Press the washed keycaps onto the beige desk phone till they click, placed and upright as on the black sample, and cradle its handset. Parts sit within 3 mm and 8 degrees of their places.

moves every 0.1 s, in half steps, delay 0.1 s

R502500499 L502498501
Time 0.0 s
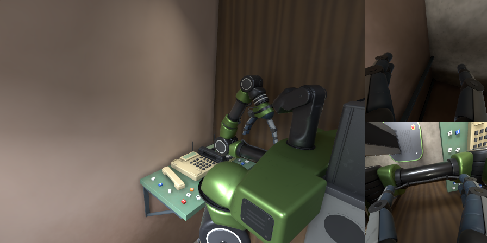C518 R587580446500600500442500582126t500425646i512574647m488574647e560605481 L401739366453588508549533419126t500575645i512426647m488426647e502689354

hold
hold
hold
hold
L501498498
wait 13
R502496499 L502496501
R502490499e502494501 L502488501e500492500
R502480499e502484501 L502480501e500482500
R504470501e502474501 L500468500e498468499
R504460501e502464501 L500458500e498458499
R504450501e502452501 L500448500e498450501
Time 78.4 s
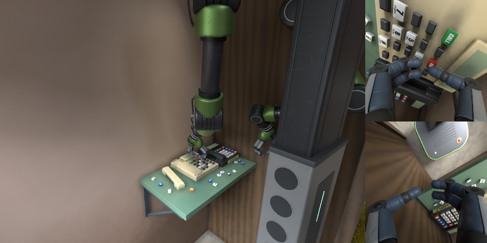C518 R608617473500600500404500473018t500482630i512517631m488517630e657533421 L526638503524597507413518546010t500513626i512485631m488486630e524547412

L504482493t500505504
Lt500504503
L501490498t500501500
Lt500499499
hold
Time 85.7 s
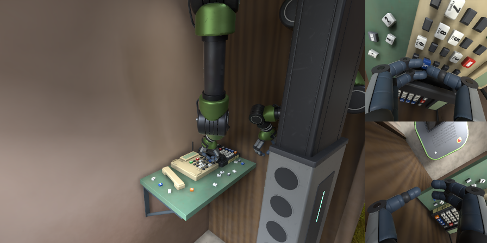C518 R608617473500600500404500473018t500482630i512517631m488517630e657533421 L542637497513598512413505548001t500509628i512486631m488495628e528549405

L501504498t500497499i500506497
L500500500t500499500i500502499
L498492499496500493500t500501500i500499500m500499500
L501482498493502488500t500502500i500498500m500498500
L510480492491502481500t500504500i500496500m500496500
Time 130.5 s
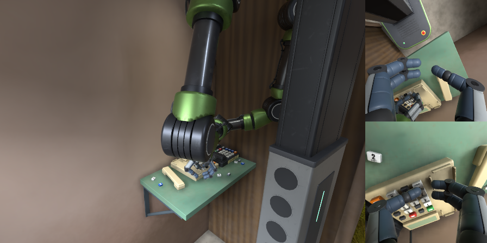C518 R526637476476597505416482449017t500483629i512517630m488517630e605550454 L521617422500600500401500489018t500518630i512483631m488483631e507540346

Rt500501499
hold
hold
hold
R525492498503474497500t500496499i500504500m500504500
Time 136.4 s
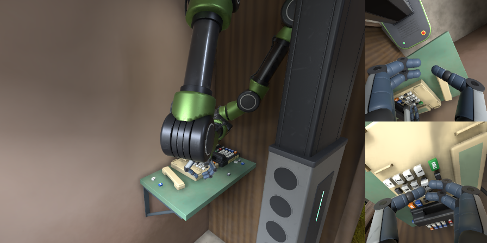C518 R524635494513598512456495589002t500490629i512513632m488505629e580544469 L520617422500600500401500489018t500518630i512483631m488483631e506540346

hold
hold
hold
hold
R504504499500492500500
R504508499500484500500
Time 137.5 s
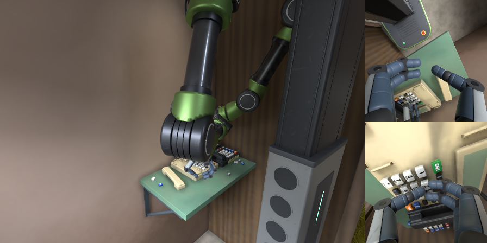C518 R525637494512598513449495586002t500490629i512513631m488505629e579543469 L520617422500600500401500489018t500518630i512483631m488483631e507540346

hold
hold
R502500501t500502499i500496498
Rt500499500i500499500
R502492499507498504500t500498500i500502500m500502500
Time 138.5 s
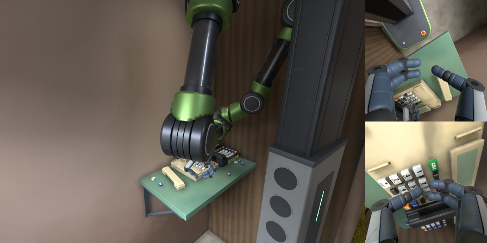C518 R524636495507597521448486584011t500485629i512516631m488511629e583545466 L520616422500600500401500489018t500518630i512483631m488483631e506540346

R497530505i500499500m500502501
R499522502t500499501
R501500502t500497503
R501482502t500495505
R501478502t500495506
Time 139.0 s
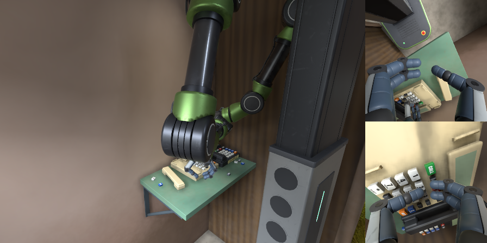C518 R523638496504597525448481583010t500487626i512515631m488515630e583545466 L521617422500600500401500489018t500518630i512483631m488483631e507540346

Rt500496504
Rt500499500
Rt500501498
hold
Rt500501499
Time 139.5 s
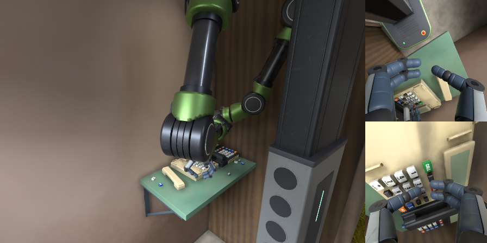C518 R523636497504597525448481583015t500483630i512515631m488515630e584546465 L520617422500600500401500489018t500518630i512483631m488483631e506540346

R511496497t500495500i500506500m500506500
R526488488498500499500
R557486474t500495500
R592488456496498501500
R623492443494498500500
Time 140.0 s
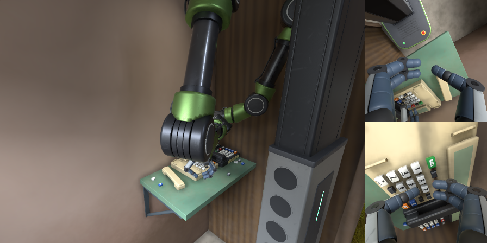C518 R526634495504597524448482583024t500479630i512520631m488520630e588547464 L520617422500600500401500489018t500518630i512483631m488483631e507540346

R639496435492498498500
R643508434489498495500
R643528434488498491500
R627546443489498489500
R599558454490498489500
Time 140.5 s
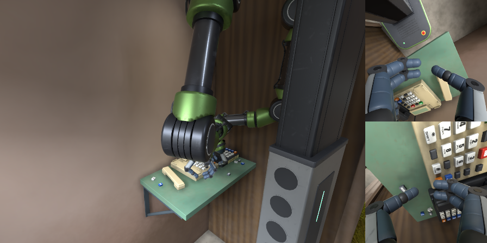C518 R552635483506598518446487583026t500478629i512521631m488521630e613551453 L521616422500600500401500489018t500518630i512483631m488483631e507540346

R566550470492498492500
R536532483
hold
hold
hold
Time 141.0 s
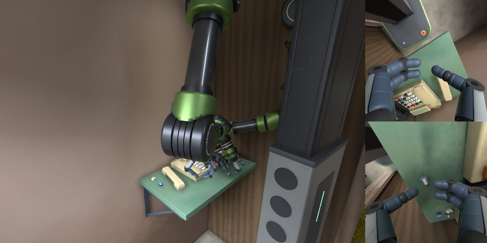C518 R565643476511599514445495583026t500478629i512521631m488521630e620550450 L521616422500600500401500489018t500518630i512483631m488483631e507540346

hold
R500510500t500504500i500496500m500496500
R500518500t500505500i500495500m500495500
R500522500t500505500i500495500m500495500
R500518500t500505500i500495500m500495500
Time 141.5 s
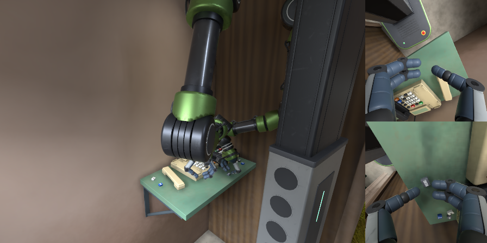C518 R566645476511598513445495583019t500481629i512518631m488517631e619550450 L521616422500600500401500489018t500518630i512483631m488483631e507540346

Rt500505500i500495500m500495500
Rt500505500i500495500m500495500
Rt500505500i500495500m500495500
Rt500505500i500495500m500495500
Rt500499500i500500499m500495500
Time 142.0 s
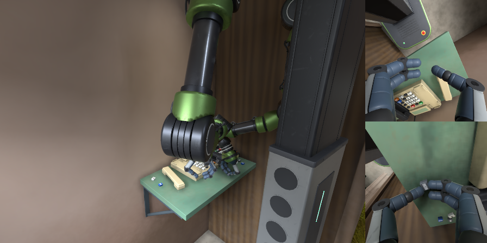C518 R565647476511598513445495583006t500488630i512512631m488510631e618550450 L521616422500600500401500489018t500518630i512483631m488483631e507540346

Rt500499500i500500499m500495500
Rt500502499i500497498m500500499
Rt500505498i500496499m500500499
Rm500500499
Ri500495498
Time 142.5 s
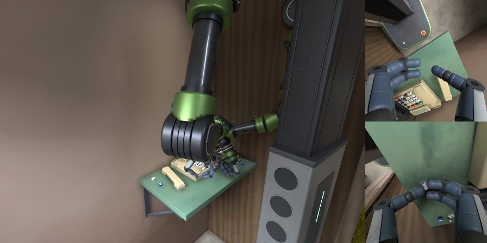C518 R565647476511599513445495583003t500489629i512512631m488507630e618550450 L521617422500600500401500489018t500518630i512483631m488483631e507540346

hold
Rt500504498
Rm500499499
R502498501i500494497
R500482500501496502500
R498456501506490508500
R489434503509476513500t500505497
R481424508510458515500
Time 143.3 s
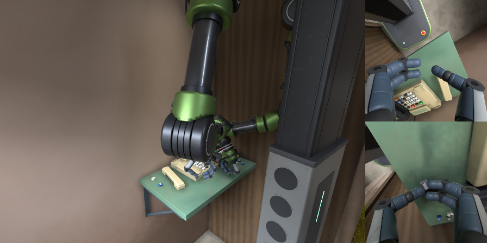C518 R565645477509599515443493582002t500489629i512512631m488506629e620550450 L520617422500600500401500489018t500518630i512483631m488483631e507540346

R468434512511436513500i500493497m500499500
R456458517511416507500
R444482524512398501500
R435494528514382495500
R430498531514374493500
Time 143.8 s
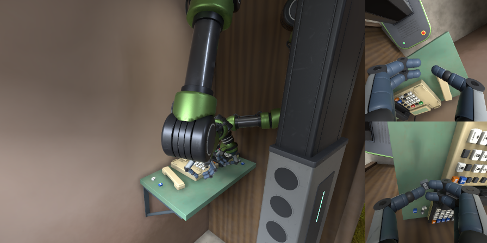C518 R558633480493597522414483548002t500490629i512512632m488505629e624550449 L521616422500600500401500489018t500518630i512483631m488483631e507540346

R430498531513368491500
R430498531511368489500
R430498531511366489500
R430500531511366489500
R427500533509366490500
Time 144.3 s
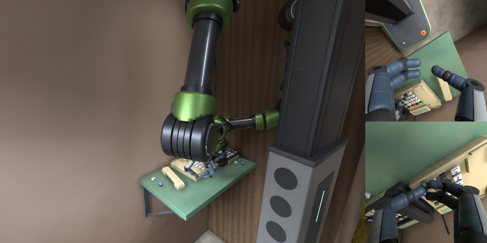C518 R543633486480597516409487461002t500490629i512512632m488505629e618550452 L520616422500600500401500489018t500518630i512483631m488483631e507540346

R427500534507366489500
R427498534507366489500
R429498535504370491500
R434498532504376493500
R440500530503390495500t500505498i500492496
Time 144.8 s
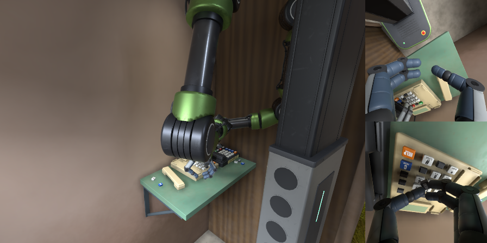C518 R529633492479598501468494405002t500490629i512512632m488505629e614551453 L520616422500600500401500489018t500518630i512483631m488483631e507540346

R448504525501406498500
R459508520501428498500
R471508515500450500500
R485508509500470500500
hold
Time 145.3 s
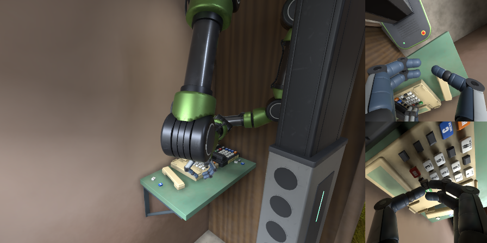C518 R518635497487599489538495408002t500490630i512512632m488505629e607551455 L520617422500600500401500489018t500518630i512483631m488483631e507540346

R499502502499494502500
hold
hold
hold
R500504500500506500500
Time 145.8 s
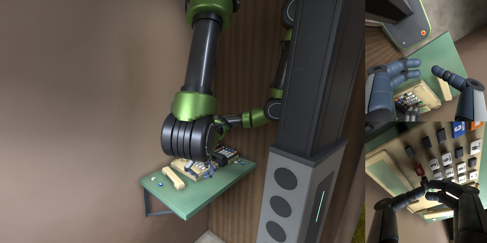C518 R517635498487598488545495411002t500490630i512512632m488505629e606550456 L520617422500600500401500489018t500518630i512483631m488483631e507540346

R500508500500510500500
R500512500
R502510501
R500506500
hold
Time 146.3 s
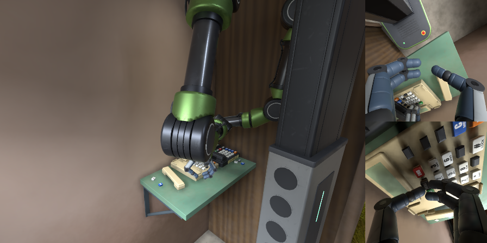C518 R517637498487598488541495409002t500490630i512513632m488505629e605550456 L520617422500600500401500489018t500518630i512483631m488483631e507540346

hold
hold
R502504499t500502499i500496498
R502502501t500500499i500499500
R502494501495500497500t500498500i500502500m500502500
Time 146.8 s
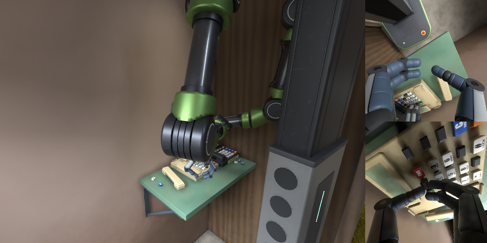C518 R517637498487598488541495409002t500490630i512512631m488505629e605550456 L521617422500600500401500489018t500518630i512483631m488483631e507540346

R502484499487498494500t500497500i500504500m500503500
R507482489481498493500t500496500i500505500m500506500
R511490480479496492500t500496500i500503500m500508501
R511510480485496494500i500500499
R509528488491498496500
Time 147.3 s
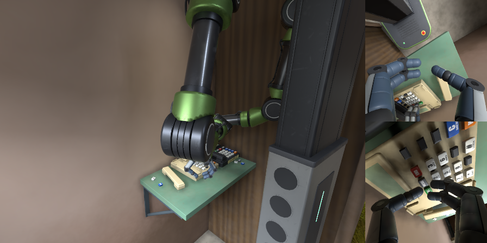C518 R517636497490598482541487410009t500486630i512516631m488509629e604550457 L520617422500600500401500489018t500518630i512483631m488483631e507540346

R505532495m500502501
hold
R507502496t500497502m500501501
R508484494t500495504
R508480494
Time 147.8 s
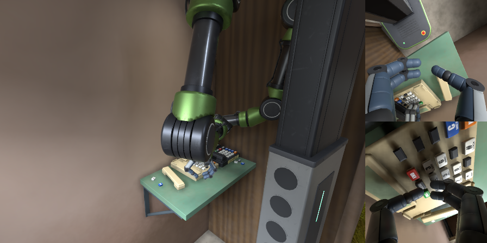C518 R518638496492597477542482411011t500487626i512515630m488514630e602550458 L520617422500600500401500489018t500518630i512483631m488483631e507539346

Rt500496503
R502490499t500500501
Rt500501499
hold
Rt500501499
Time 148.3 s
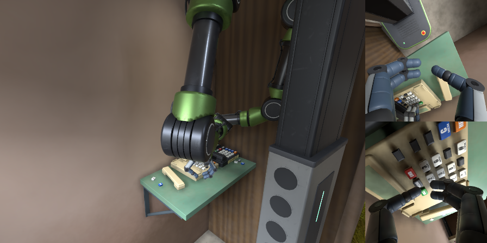C518 R519636495493597476542481411015t500483630i512515630m488514631e604550457 L520616422500600500401500489018t500518630i512483631m488483631e507540346

hold
R502496501t500496500i500504500m500505500
R508476500499508502500t500494500i500506500m500507500
R516456500499518502500
R532452502501536504500m500503500
R548460505500556506500
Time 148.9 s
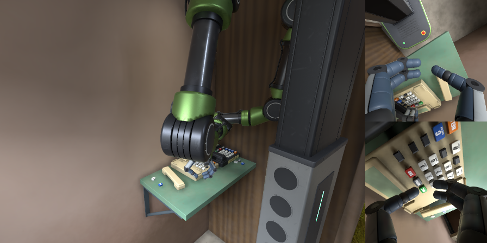C518 R520632495490597476537481409025t500478629i512520630m488521631e606550456 L520617422500600500401500489018t500518630i512483631m488483631e507540346

R571476506502580509500
R587488508501602511500
R601496510503620513500
R609498510507634514500
R613500511509642515500
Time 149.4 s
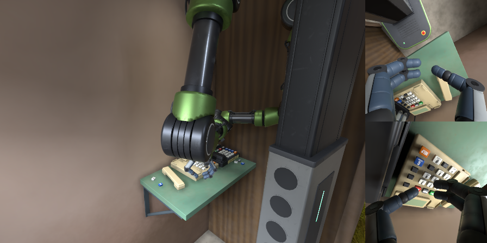C518 R535628497472595489477482404026t500478629i512521630m488521631e619550450 L520616422500600500401500489018t500518630i512483631m488483631e507540346

R615500512511644513500
R614500514511646513500
R612500513511646511500
R613500511511646507500
R610500513509646504500
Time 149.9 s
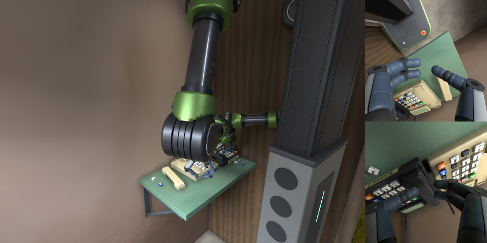C518 R555628500469592523411481458026t500478629i512521630m488521631e631548444 L521616422500600500401500489018t500518630i512483631m488483631e507540346

R610500513508646502500
R609502512508644500500
R604514513504638499500
R596530513503630497500
R581552513500612494500
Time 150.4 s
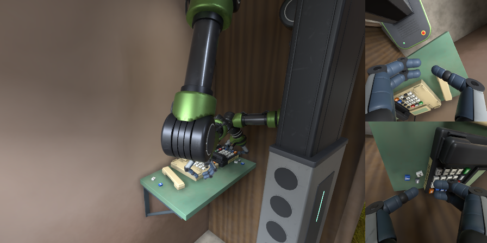C518 R580629503508589544422478558026t500478629i512521630m488521631e630548442 L521616422500600500401500489018t500518630i512483631m488483631e507540346

R567570512494592490500
R549574509490566491500
R533564507487544493500
R518542503491524496500
hold
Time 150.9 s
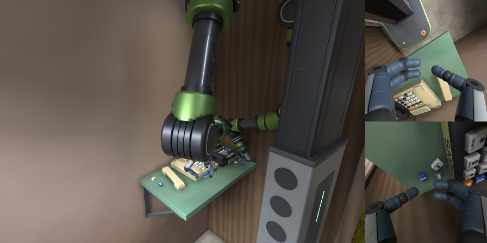C518 R592640505533590530461484591026t500478629i512521630m488521631e618550446 L521616422500600500401500489018t500518630i512483631m488483631e507540346

hold
hold
hold
R502500501500500500500
R502506501t500505500i500495500m500495500
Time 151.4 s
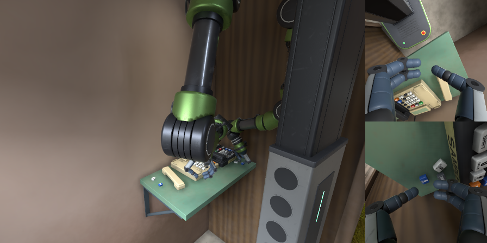C518 R593643505535590526465487593026t500478629i512521630m488521631e616550448 L521616422500600500401500489018t500518630i512483631m488483631e507540346

R500516500
R501520498t500505500i500495500m500495500
R501520498t500505500i500495500m500495500
Rt500505500i500495500m500495500
R501508498t500505500i500495500m500495500
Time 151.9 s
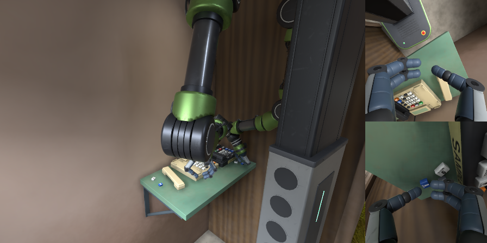C518 R593646505535590526465487593013t500484629i512515630m488515631e615551449 L521616422500600500401500489018t500518630i512483631m488483631e507540346

Rt500505500i500495500m500495500
Rt500505500i500495500m500495500
Rt500499500i500500499m500495500
R502500501m500495500
Rt500503498i500497498m500499499
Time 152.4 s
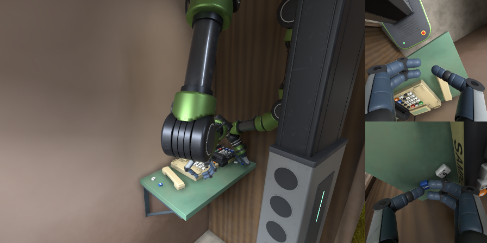C518 R593647505535590526465487593005t500488630i512512631m488507631e615551450 L521616422500600500401500489018t500518630i512483631m488483631e507540346

Rt500505498i500496499
Rm500500498
hold
Rt500504498i500495497
Ri500494497m500499500
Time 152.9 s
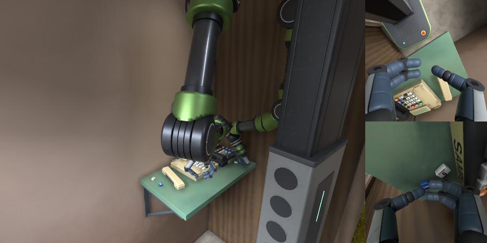C518 R593647505535590526465487593002t500490629i512513631m488506629e615551450 L521616422500600500401500489018t500518630i512483631m488483631e507540346

Rt500504498
R500498500
R499492498502500501500
R487472493507500504500
R471450486516498508500
R436422475521496514500
R403404466521494516500t500503498
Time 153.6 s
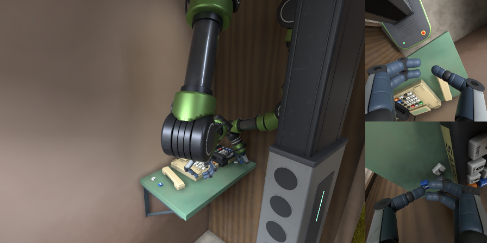C518 R590642504533589531465481592002t500490629i512513631m488505629e617550447 L520617422500600500401500489018t500518630i512483631m488483631e507540346

R376410461516494519500t500504498
R361430463510492517500
R356458474503490513500i500493497
R356480489497490510500
R362492505497490505500t500505497m500499499
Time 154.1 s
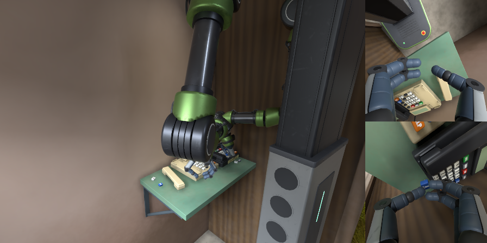C518 R567628498522589540464469588002t500490629i512513631m488505629e620550449 L521616422500600500401500489018t500518630i512483631m488483631e507540346

R371500520495492503500
R385514530491492494500
R400530536486492484500
R423540533481494476500
R448542525482496475500
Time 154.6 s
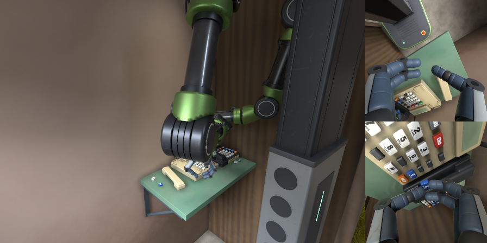C518 R540630502523590537457476587001t500490629i512513632m488504628e597549460 L520616422500600500401500489018t500518630i512483631m488483631e507540346

R471530515486498482500
R490514506492498490500
hold
hold
hold
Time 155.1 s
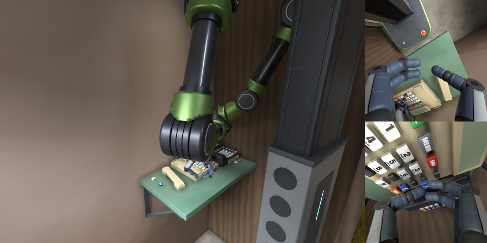C518 R535635505532590530453487588001t500490629i512513632m488504628e579543469 L520617422500600500401500489018t500518630i512483631m488483631e506540346

hold
R502506499
R502510499
R503512497
R503510497
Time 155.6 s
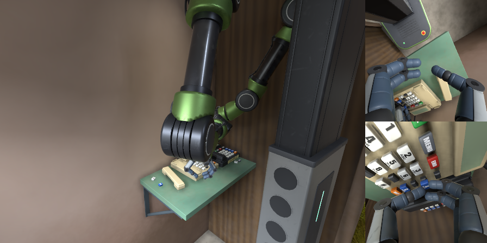C518 R535636504532590530453487587001t500490629i512513632m488504628e578543470 L520617422500600500401500489018t500518630i512483631m488483631e507540346

R503508497
R502504499
Rt500504498i500492495
Rt500502499i500493496m500501501
Rt500501500i500494497m500502502
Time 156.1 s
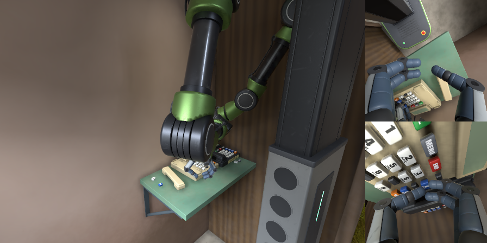C518 R535637504532590531453487587001t500490629i512513631m488504628e577542470 L520617422500600500401500489018t500518630i512483631m488483631e506540346

Ri500495497m500502501
Ri500498499m500501500
R502500499t500501500i500501501m500499499
R502496499498498508500t500499499i500502501m500500499
R504488499494496521500t500497499i500504500m500502499
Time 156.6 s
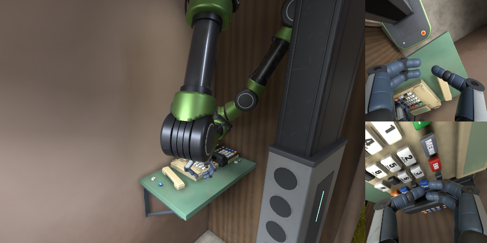C518 R535637504532590530453487587002t500489630i512512631m488506629e577542470 L520617422500600500401500489018t500518630i512483631m488483631e506540346

R502482507491494533500t500495500i500505500m500505500
R495486517489492541500i500502499m500508501
R492500523491492535500t500497500m500507502
R493522517
R497532510i500499500
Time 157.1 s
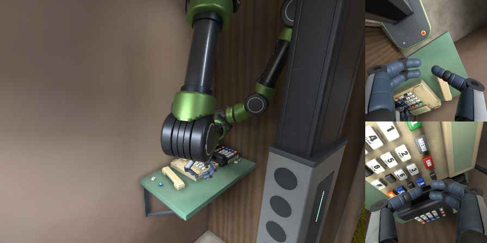C518 R534636507510596526453482586013t500484629i512516631m488513630e588547467 L521616422500600500401500489018t500518630i512483631m488483631e506540346

R499530502499500504500
R500512500
R499490502t500496504
R499478504t500495506
R499480502t500495505
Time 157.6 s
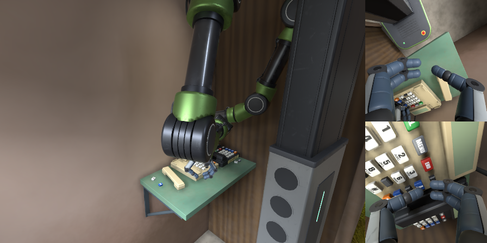C518 R534638507507597525453482586011t500487626i512515631m488514630e589547467 L521617422500600500401500489018t500518630i512483631m488483631e507540346

Rt500498502
Rt500501499
hold
hold
R514478495506494510500 L490506508502494501500t500504500i500496500m500496500
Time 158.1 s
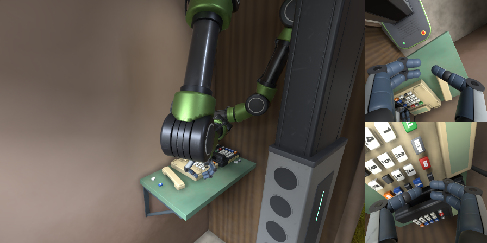C518 R533636507508597525453481586014t500483630i512515631m488514630e590547467 L520616422500600500401500489018t500518630i512483631m488483631e506540346

R530454487511486520500 L474512520504484499500t500506500i500494500m500494500
R561422473514470524500 L446526541508466500500i500495500
R592402458516456525500 L420536560512448501500
R624402444514440518500 L394550580518432503500
R645414435513428507500 L375556591519422505500
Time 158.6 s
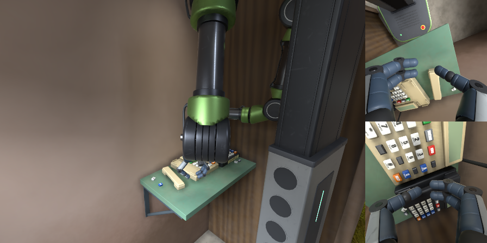C518 R542624503490594532443469576014t500484630i512515631m488514630e607550456 L511621429501600505405502470029t500524630i512477631m488478631e517542348

R657442432509420496500 L362562600521416508500
R657468430506418487500 L355564604520412511500
R658488428502418478500 L352564606519412513500
R658496428498418468500 L355564604519412515500
R658498428493418463500 L364558599516418517500
